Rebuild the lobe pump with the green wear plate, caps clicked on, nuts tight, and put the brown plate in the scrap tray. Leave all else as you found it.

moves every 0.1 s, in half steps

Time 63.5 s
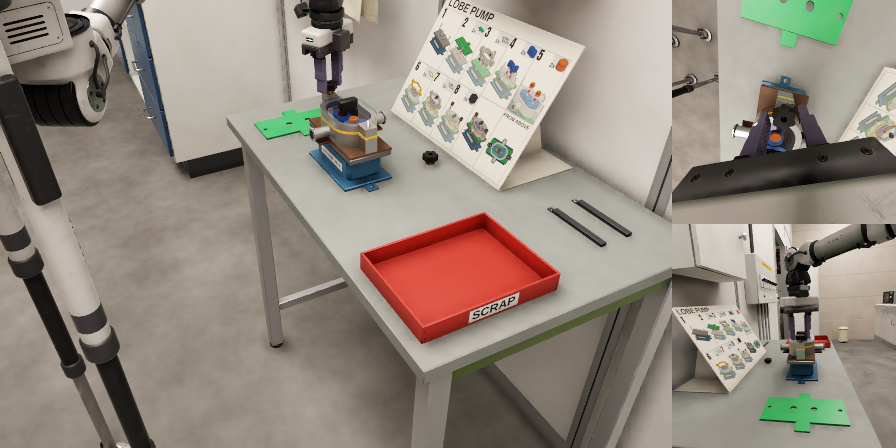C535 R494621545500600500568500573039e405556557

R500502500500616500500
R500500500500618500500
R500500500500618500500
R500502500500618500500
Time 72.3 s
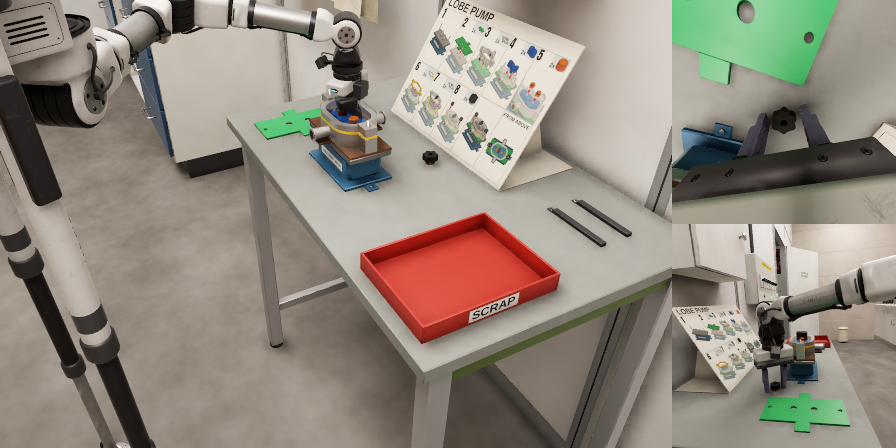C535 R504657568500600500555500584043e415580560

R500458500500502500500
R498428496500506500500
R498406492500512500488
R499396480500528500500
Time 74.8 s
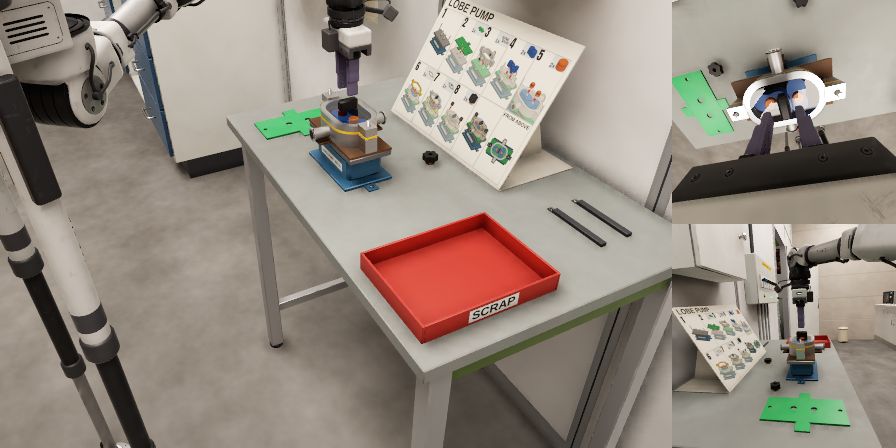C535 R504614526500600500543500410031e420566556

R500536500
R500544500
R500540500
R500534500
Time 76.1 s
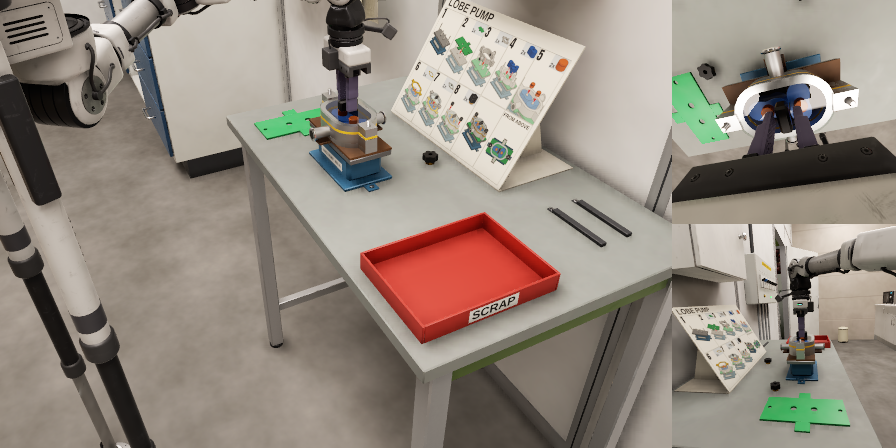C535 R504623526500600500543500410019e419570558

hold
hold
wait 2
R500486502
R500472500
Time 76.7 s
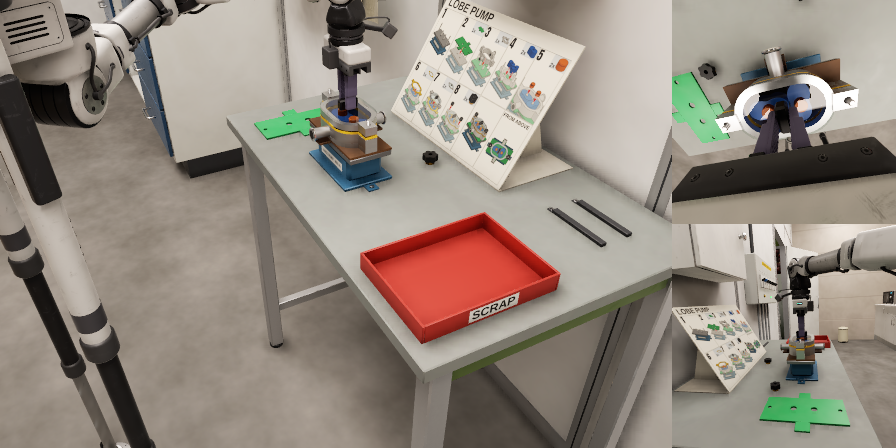C535 R504622526500600500543500410016e419570557

R500458500
R500454498
R500450498
R504446502
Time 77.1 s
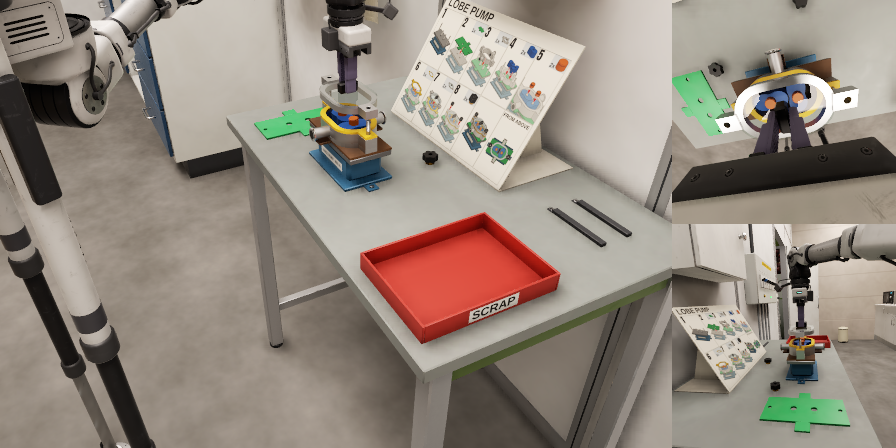C535 R504612526500600500543500410016e419565556

R517456523
R533472546
R550492569
R561506582
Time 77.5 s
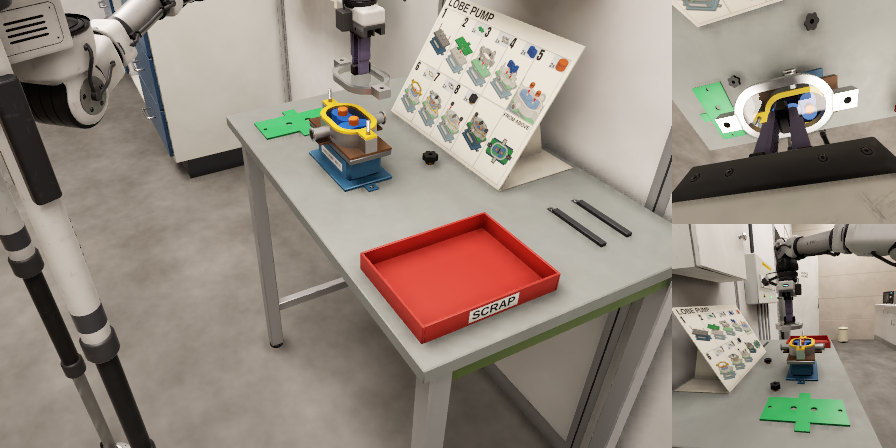C535 R512608537500600500543500410016e423564554

R565520588
R563532584
R554554573
R543576559
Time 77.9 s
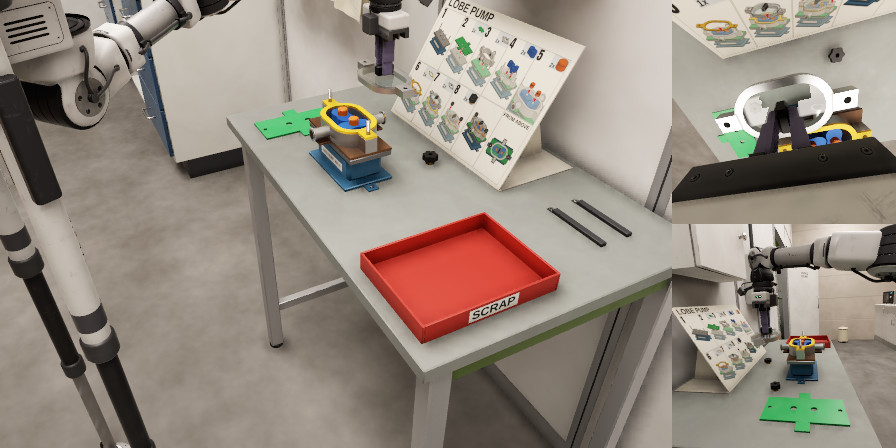C535 R523616552499600500543500410016e434569551

R528594538
R515602519
R506604506
R500598502
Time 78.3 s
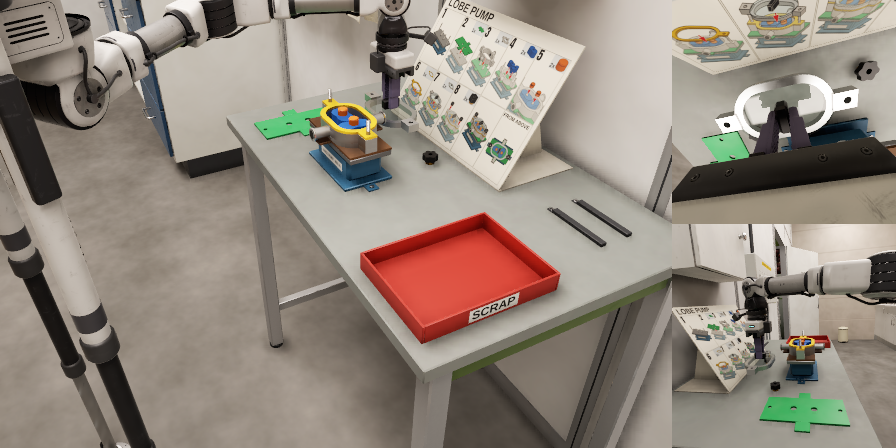C535 R527641558499600500543500410016e437580551

R498576500
R498550498
R500530498
R500520500
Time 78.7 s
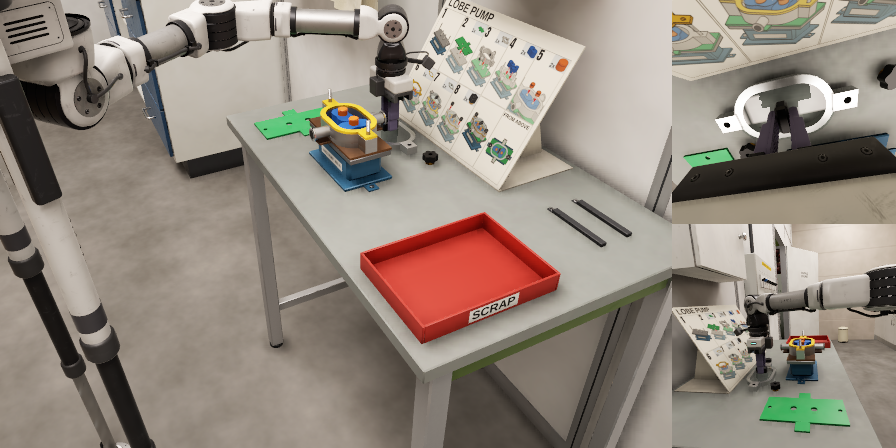C535 R527652558500600500543500410016e437587551

R500510500
hold
hold
R500506500500500500520
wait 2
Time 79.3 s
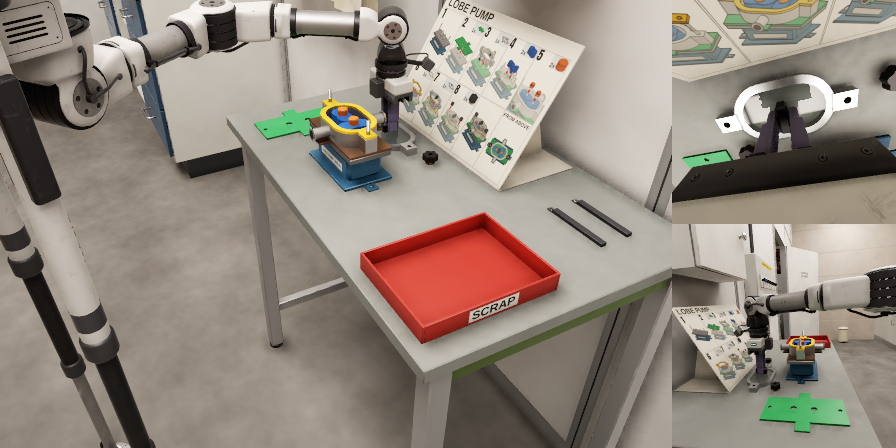C535 R527652558500600500543500410016e437587551

hold
hold
hold
hold
hold
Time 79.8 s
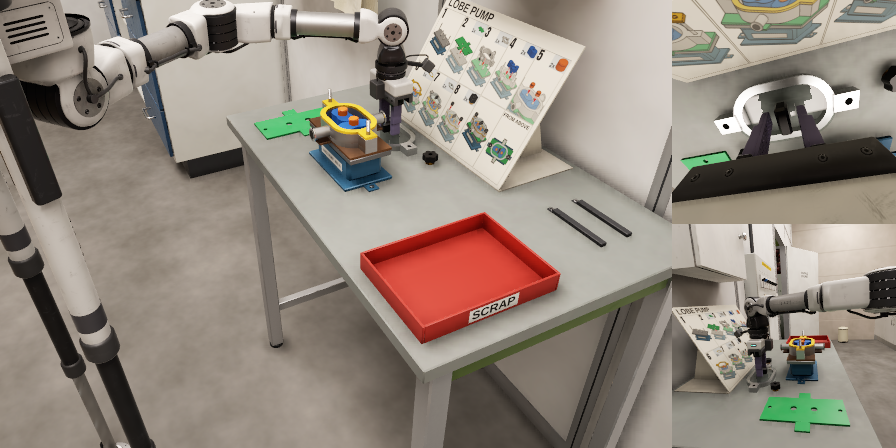C535 R527653558500600500543500410036e437588551

hold
hold
hold
R500484500
R498464498
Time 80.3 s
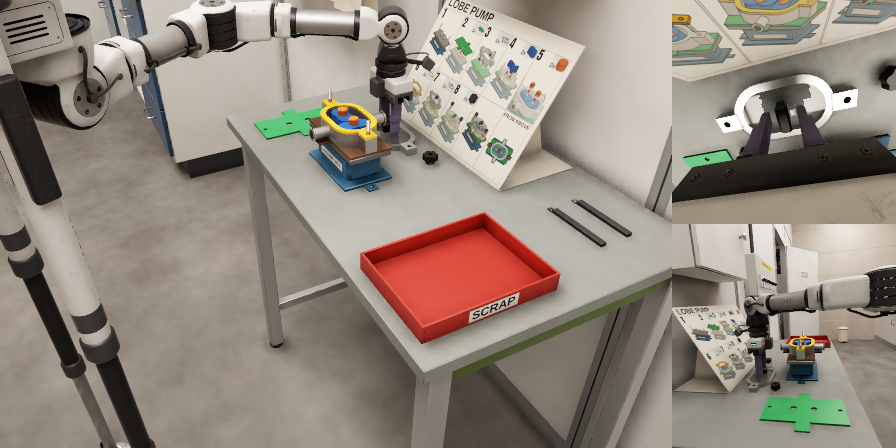C535 R527651558500600500543500410036e437587551

R498438496500504500500
R494420494500510500540
R485410481500526500540e486462505
R476410466500546500540
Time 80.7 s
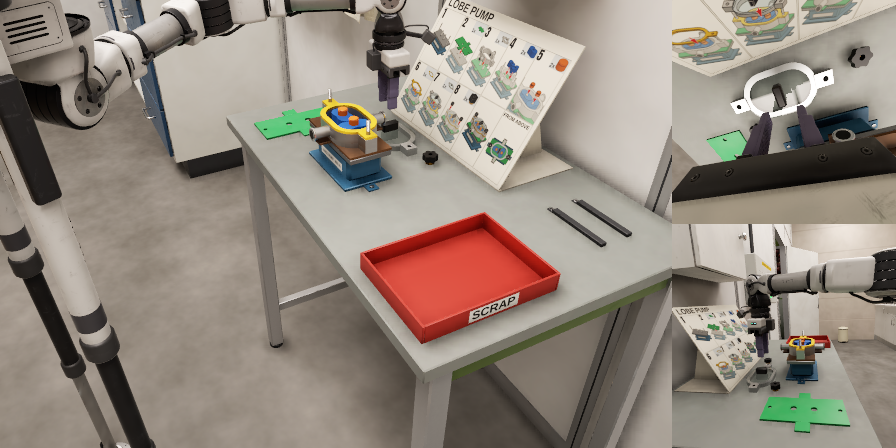C535 R526636556500600500534500406036e435579552

R463424450500570500540
R452440435500590500540
R446452431500600502540
R446456429498602502500
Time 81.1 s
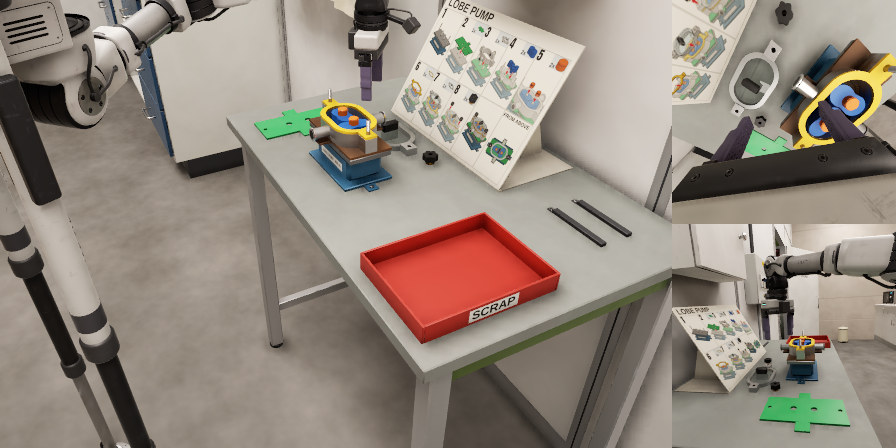C535 R516622543501600501474501403092e427573555

R448456429498600502500
R452460433500594502500
R459468445500578502500
R468478458498560502500e488486501
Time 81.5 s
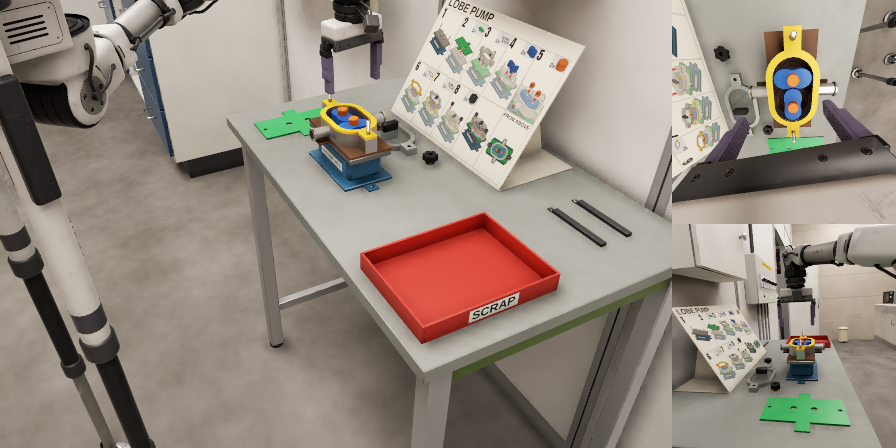C535 R505612529500600501416501445103e422570557

R481496475498536502500e490484499
R491512485500518500500e492486500
R496514494500508500500e496494500
hold
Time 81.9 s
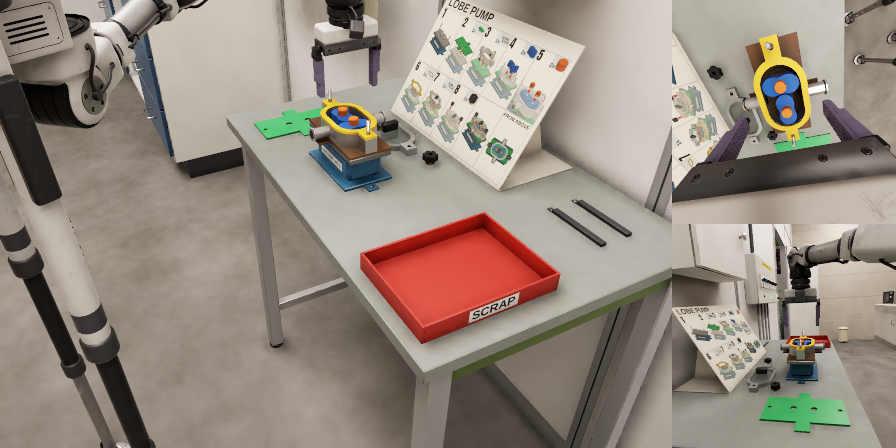C535 R504614526500600500410500457103e420567557

hold
hold
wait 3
R500518500
R500538500
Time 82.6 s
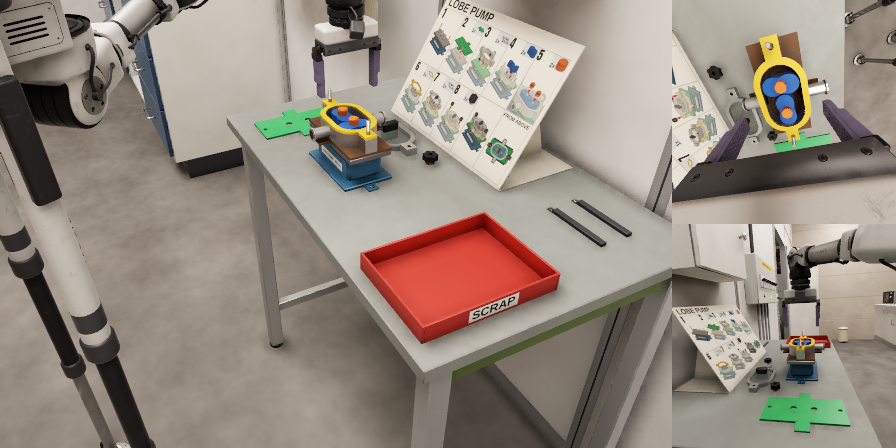C535 R504615526500600500410500457103e420568557

R500556502
R500564502
R500554500
R500534500
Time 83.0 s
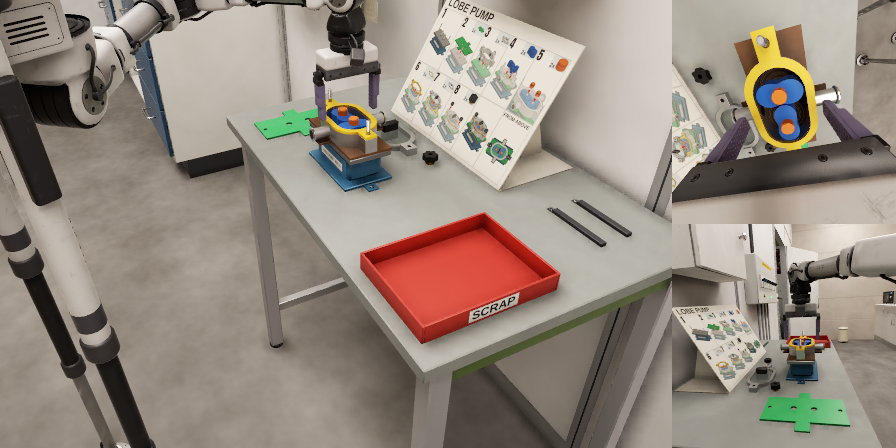C535 R504627526500600500410500457103e420574558

R500516500
hold
hold
R500498500500500500460
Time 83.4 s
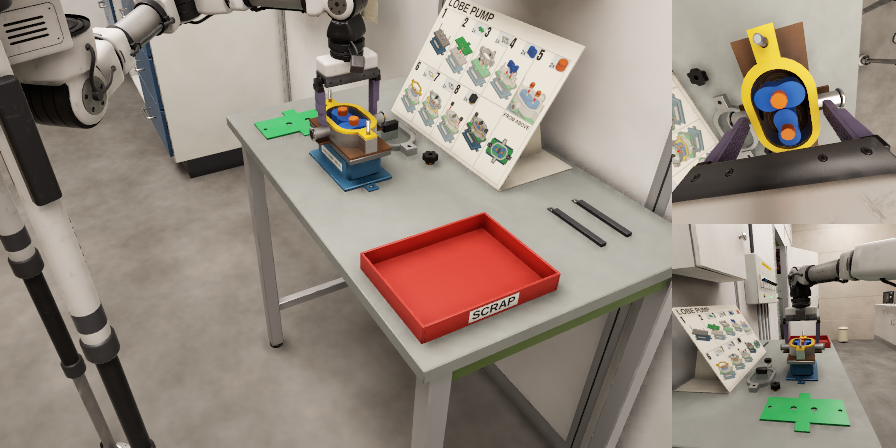C535 R504629526500600500410500457103e420575558

R500498500500500500460
R500500500500498500460
hold
R500500500500500500460
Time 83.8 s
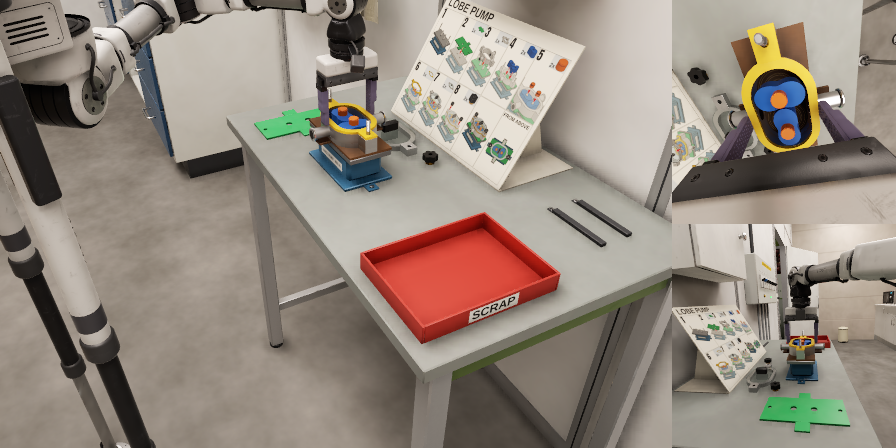C535 R504629526500600500410500457091e420574558

R500500500500500500490
R500500500500500500490
R500500500500500500490
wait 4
R500484500
R500468500
R500454500
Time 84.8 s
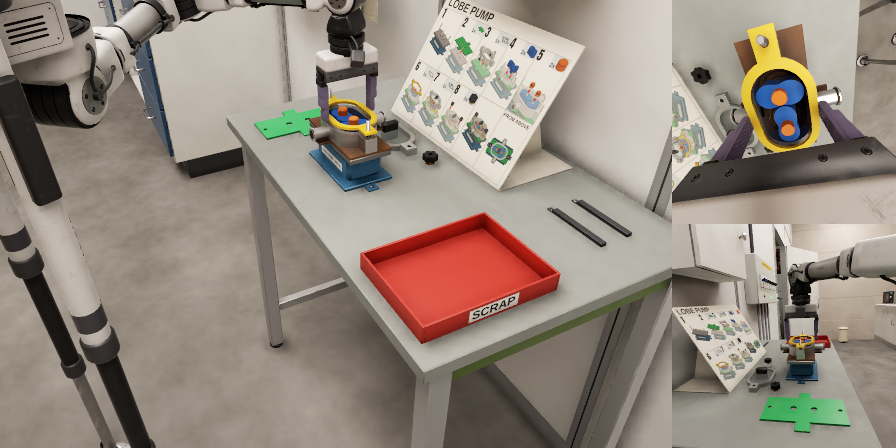C535 R504626526500600500410500457091e419573558

R500448498
R500442494
R501442486
R498458462
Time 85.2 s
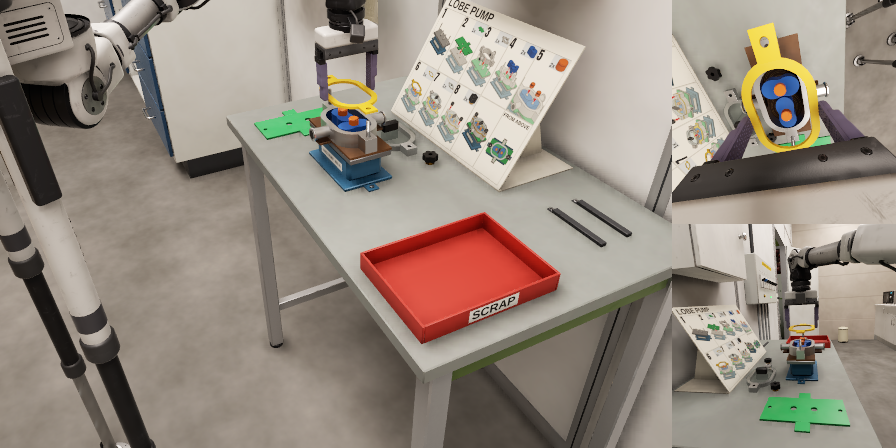C535 R504614525500600500410500457091e420567556

R498480436
R497508412
R498530398
R497542392
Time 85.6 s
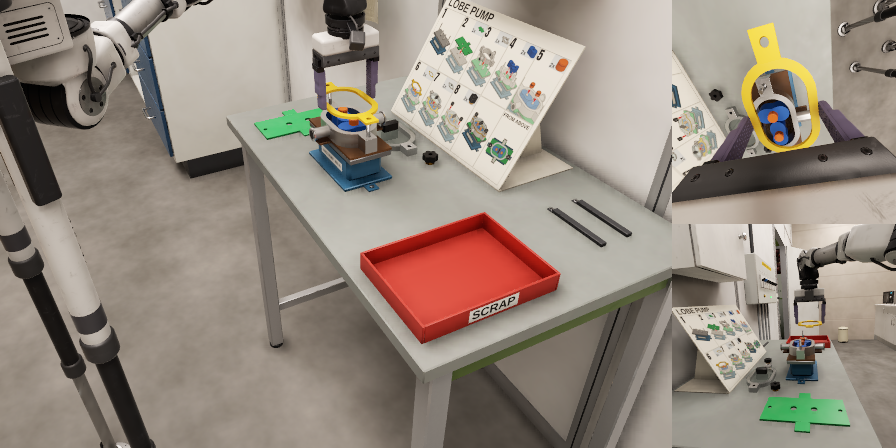C535 R503614507500600501410501456091e426565553

R496546394
R498556402
R499568412
R498584428
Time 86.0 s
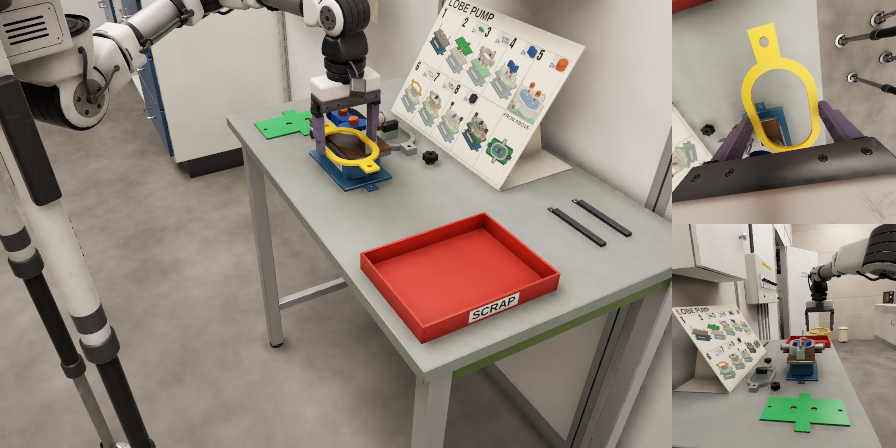C535 R503626486500600500410500457091e438568548

R497596444
R498602464
R499600480e520556495
R500580492
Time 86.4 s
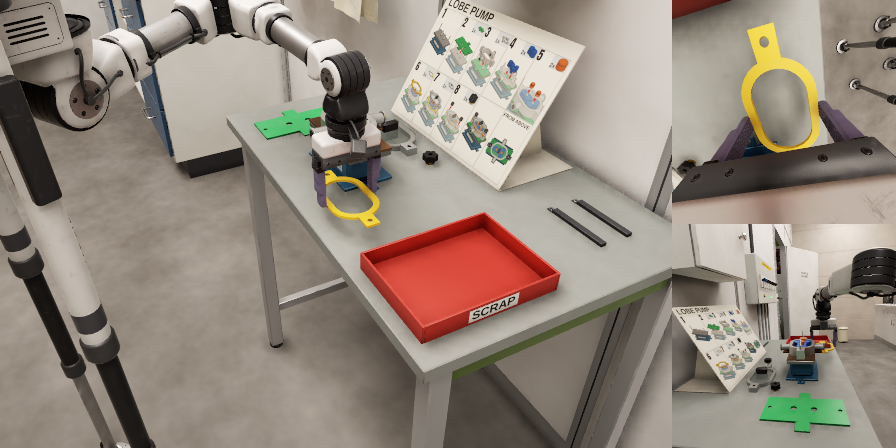C535 R502645477500600500410500457091e445578545

R500556498
R500536502500500500500
R500526500
R500514500
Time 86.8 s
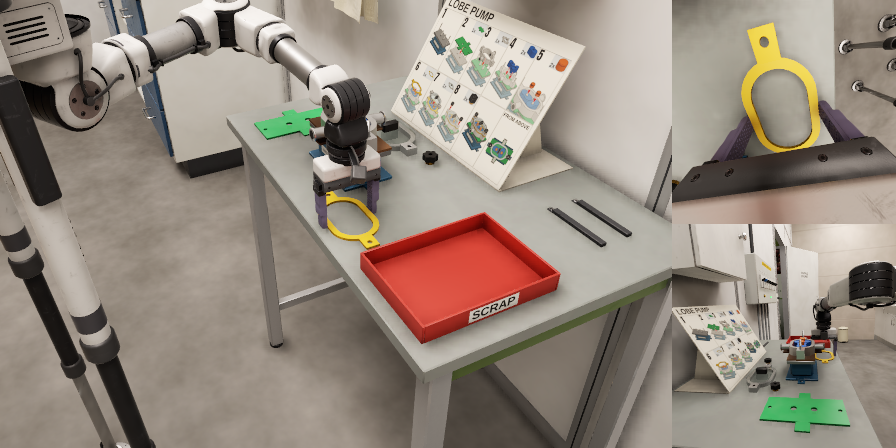C535 R502656476500600500410500457091e446583545

hold
hold
R500506500
R500502500500500500514
hold
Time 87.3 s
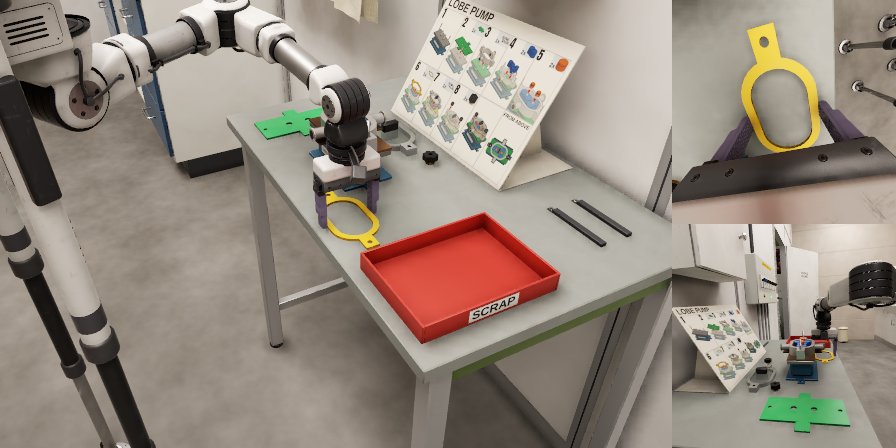C535 R502656476500600500410500457091e446583545

hold
hold
hold
hold
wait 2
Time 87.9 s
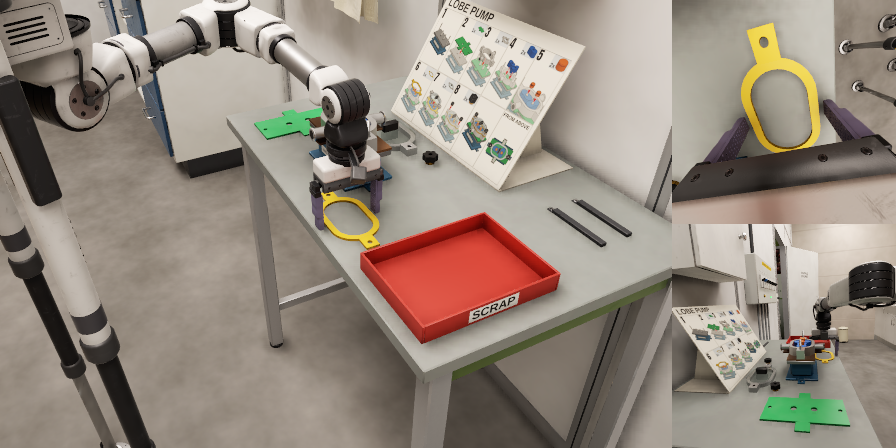C535 R502657476500600500410500457105e446583545

R500482500
R500460500500500500460
R500430502500500500460
R500406504500500500460
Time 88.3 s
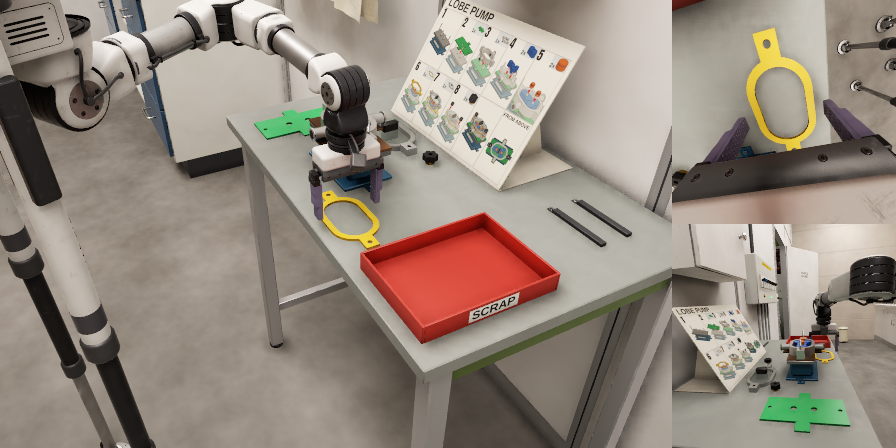C535 R502651476500600500410500457105e445579545

R499396514
R498396528500502502460
R499404550500500502460
R498418570500500500466
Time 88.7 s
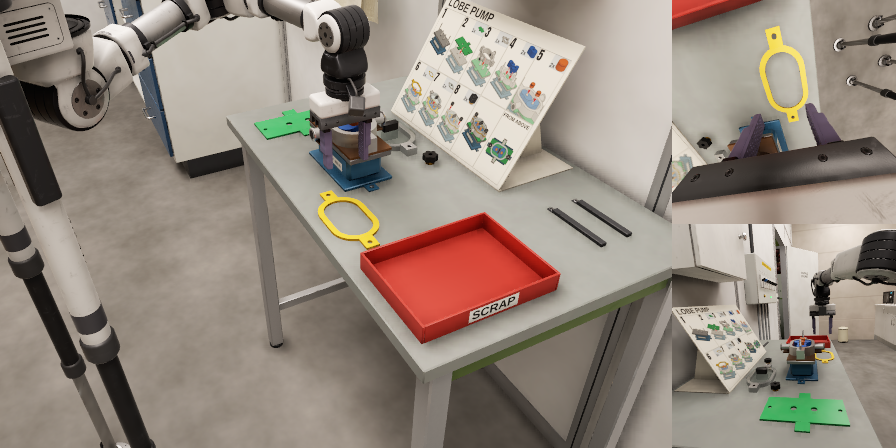C535 R502626483500600500410500457052e439568547

R499438588
R498454598
R498470606
R497480610
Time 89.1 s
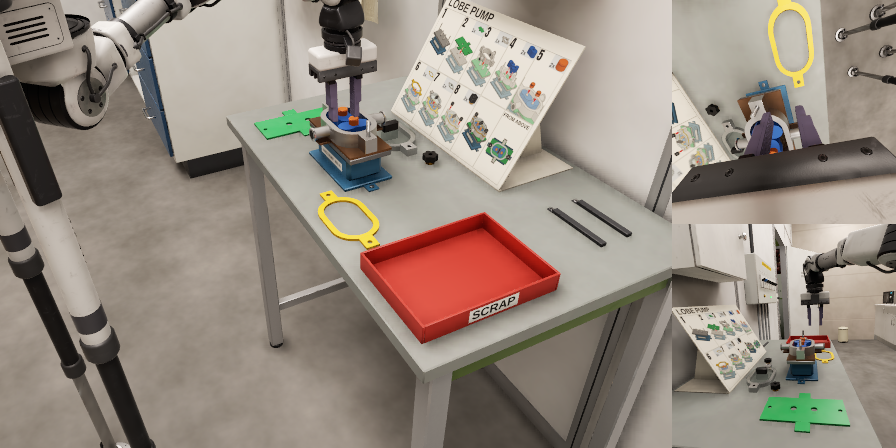C535 R502616503500600500410500457032e427565553

R497486612
R497492608
R498512592
R498536572
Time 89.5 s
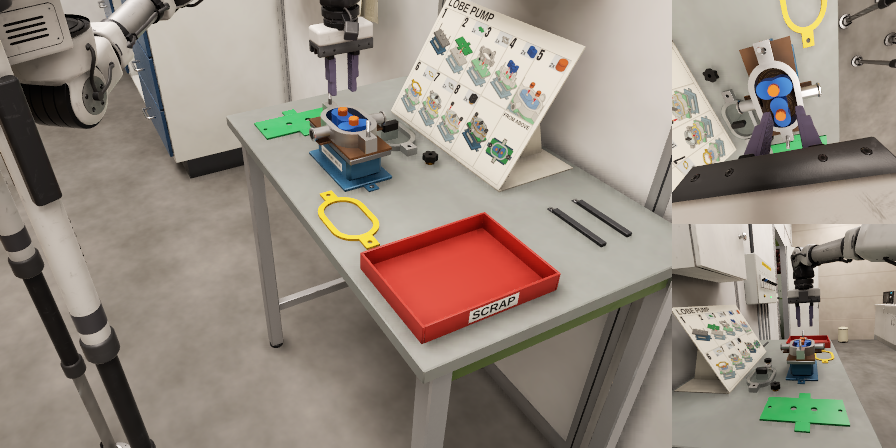C535 R501615526500600500410500457032e417567557

R499556542
R501566518
R500554502
R500536500
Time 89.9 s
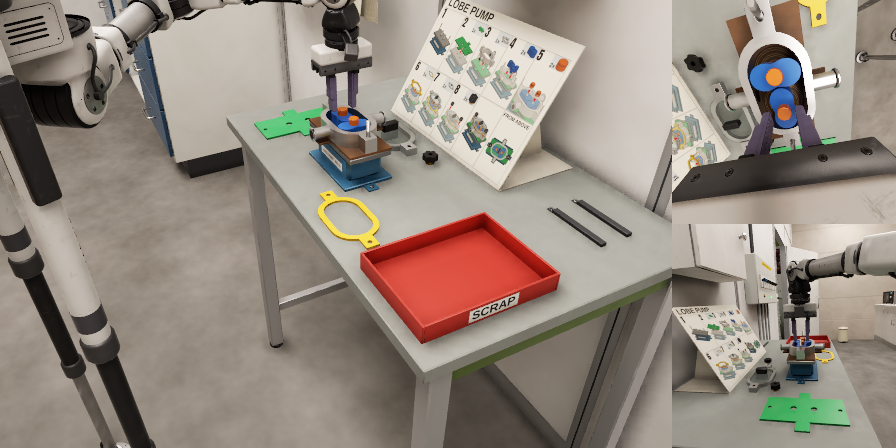C535 R501627531500600500410500457032e415573559

R500516500
R500506500
hold
R500500500500500500468
hold
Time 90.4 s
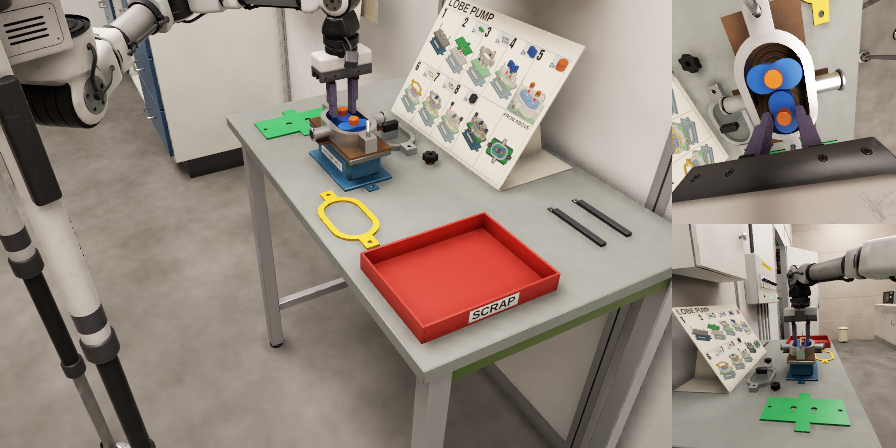C535 R501629532500600500410500457032e415574560

hold
hold
hold
hold
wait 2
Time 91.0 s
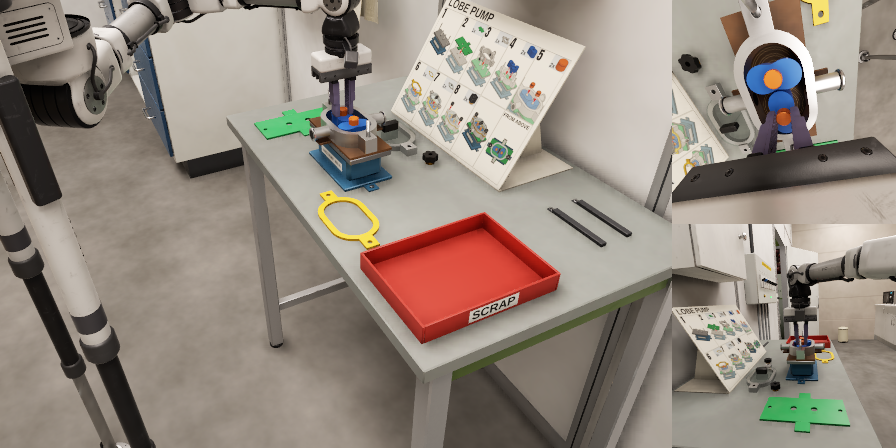C535 R501629532500600500410500457019e415574560

R500488500
R500478500
R500466500
R498466500500498500500
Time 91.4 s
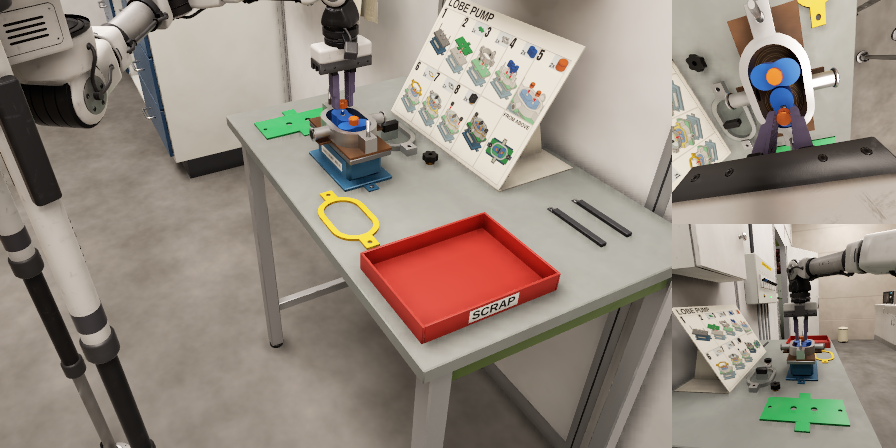C535 R501624532500600500410500457019e415572559

R482472495500490500500
R462482492500480500500
R439504488500468500500e449502513
R423528483500460502500
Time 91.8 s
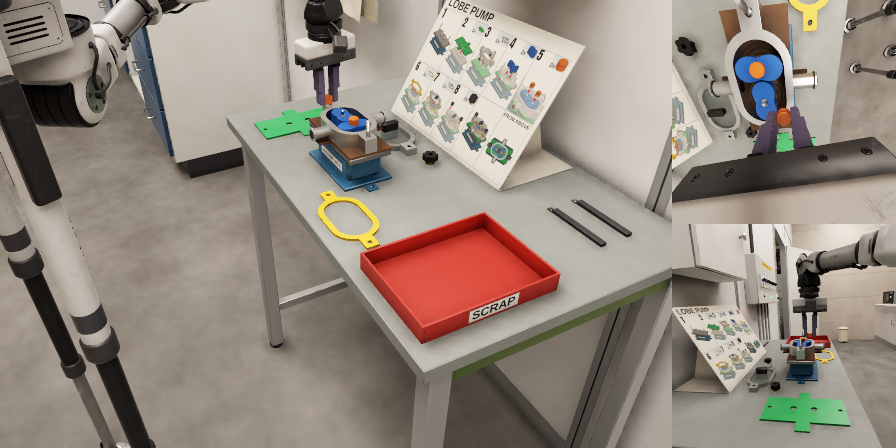C535 R491622529501600501419501441019e409570561

R415548483498456502500
R417560483498456502500
R431576486500464500500
R451588489500474500500
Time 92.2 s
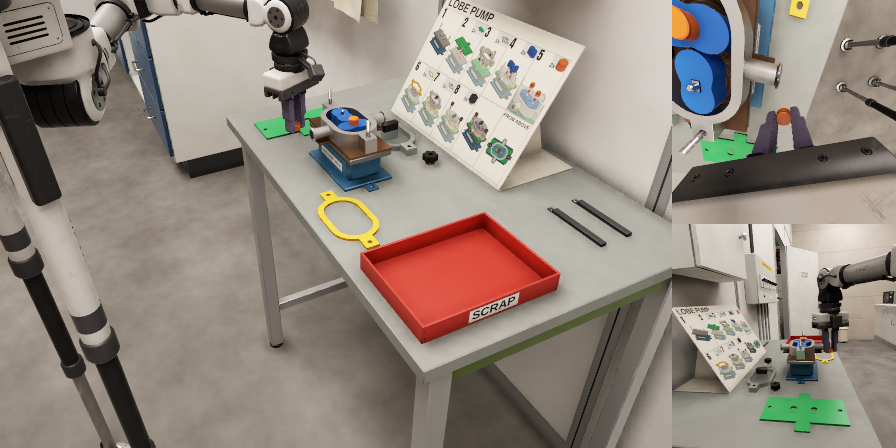C535 R475637526500600500439501421019e394574563

R472594494500484502500
R486590497
R494568500500498500500
R498546502
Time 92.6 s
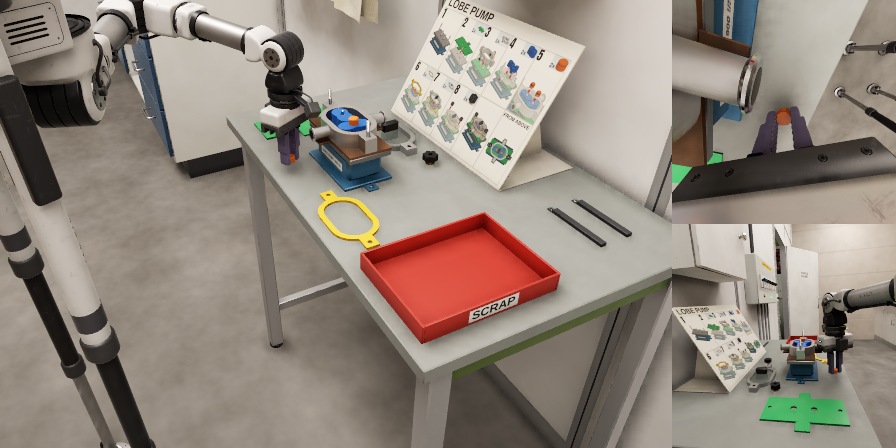C535 R473652525499600500443500418019e392582564

R500530500
R500522500
R502512500
hold
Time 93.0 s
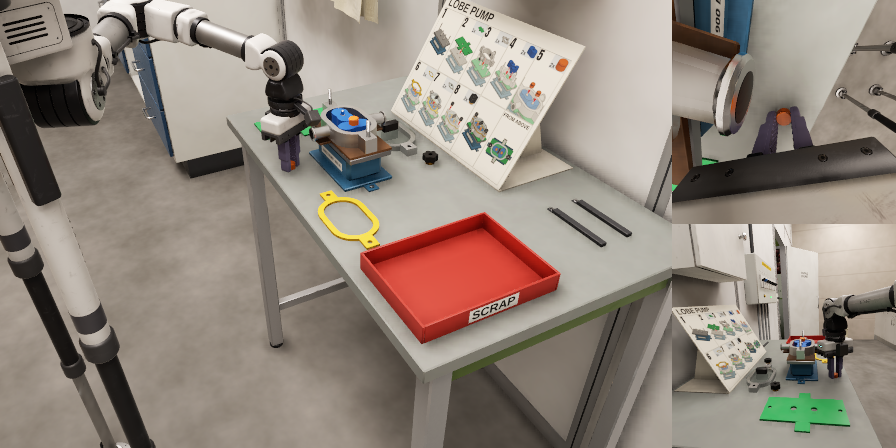C535 R472656525500600500443500418019e392584564

hold
R500504500
R500502502500500500517
hold
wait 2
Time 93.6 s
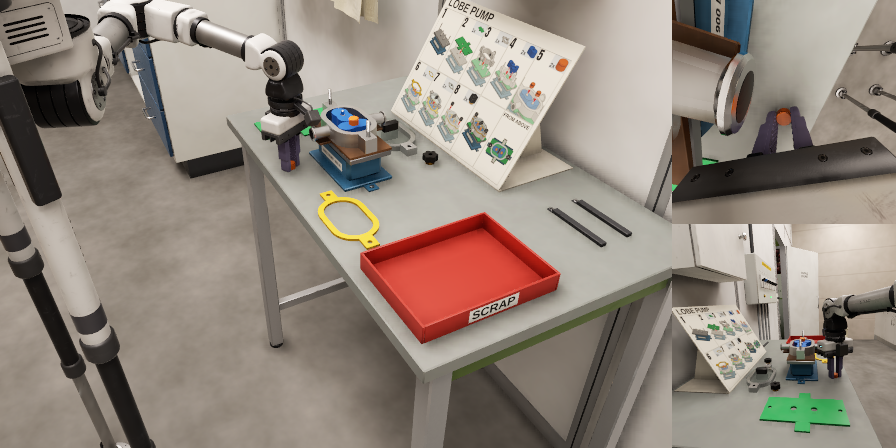C535 R473656525500600500443500418023e392584564

hold
hold
hold
hold
R500484500
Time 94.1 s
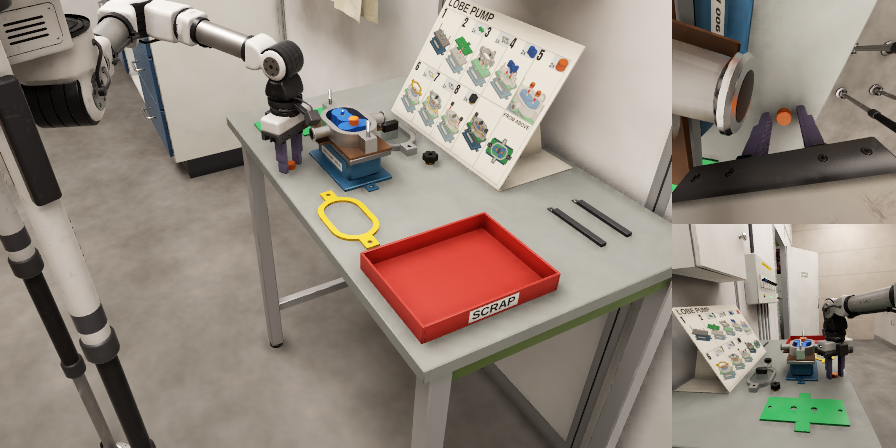C535 R472656525500600500443500418036e392584564

R502462500500500500496
R506430498500502500500
R512408497500506500500e506464496
R528400494500512500500
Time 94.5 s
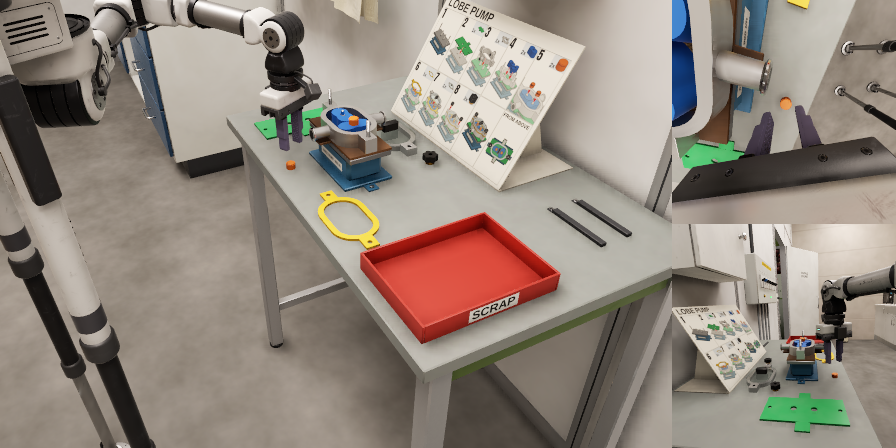C535 R474640525500600500441501419032e392578564

R547404493500520500500
R569416488500530502500
R585430485498538502500
R595442484498542500500
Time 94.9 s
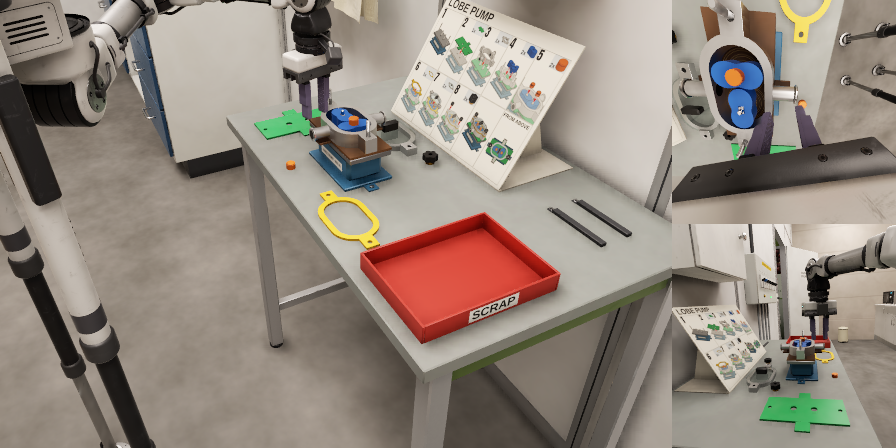C535 R490623523499600499424499436032e406571561

R595454484500542498500
R581474487502536498500
R561498492500528498500
R534530496500516500500
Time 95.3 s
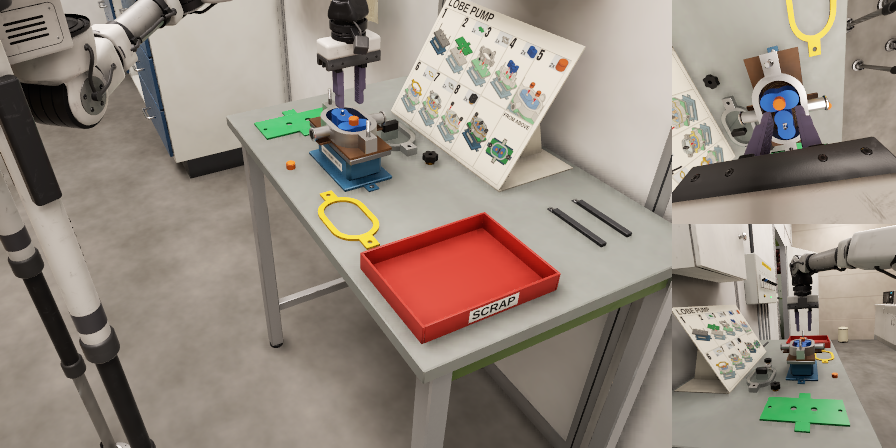C535 R505620520500600500410500456032e422569556

R514552499500506500500
R504550500
R500536500500500498468
R500518500
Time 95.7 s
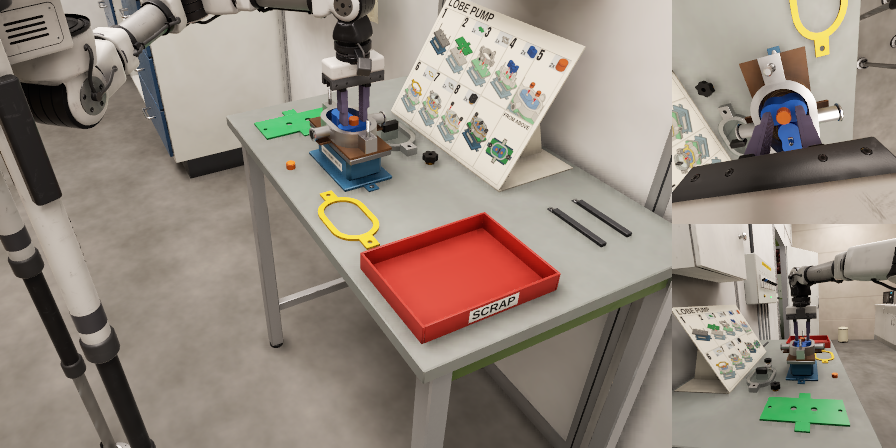C535 R506629520500600500410500457032e424574557

hold
hold
hold
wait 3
R500488500
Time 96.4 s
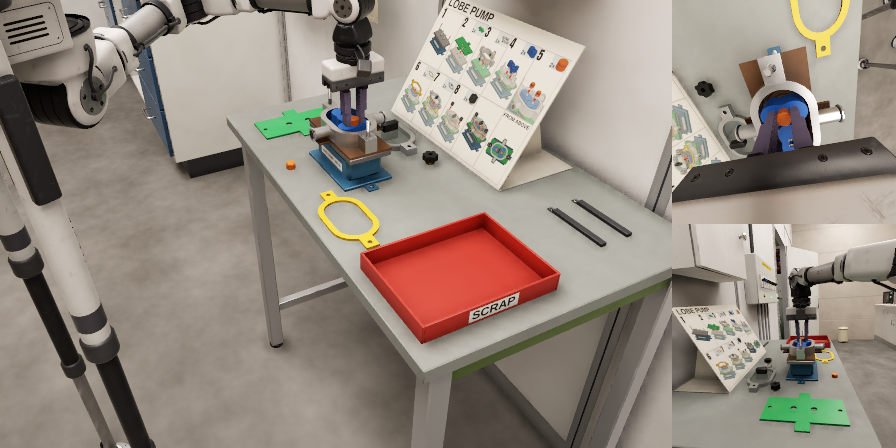C535 R506629520500600500410500457019e424574557

R500476500
R500466500
R500462498
R507454482
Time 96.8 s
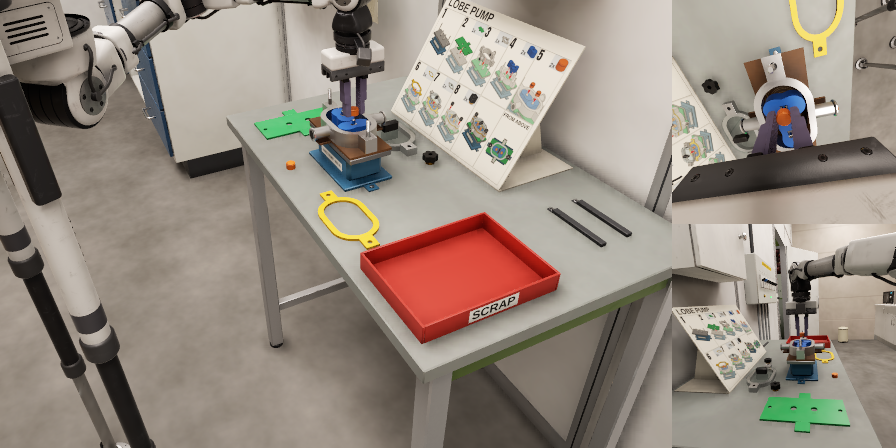C535 R506623520500600500410500457019e424571556

R518450463
R530466438
R539490418
R543516410
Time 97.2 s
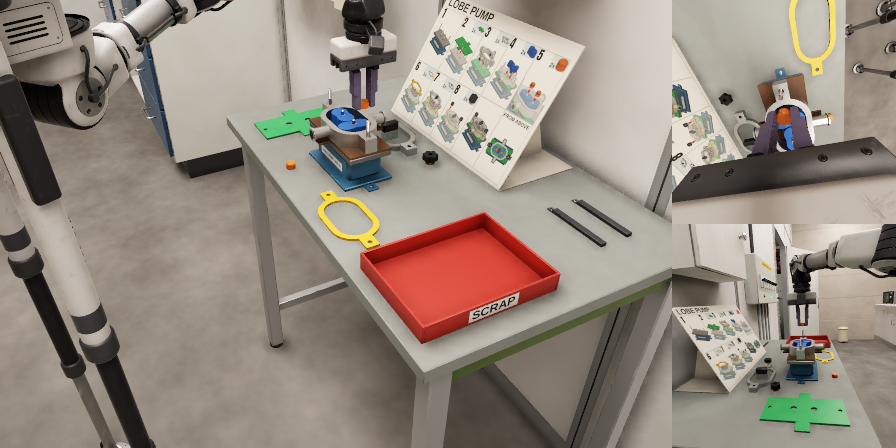C535 R512616508500600500410500457019e433567550

R543532414
R534558430
R525582451
R514600475
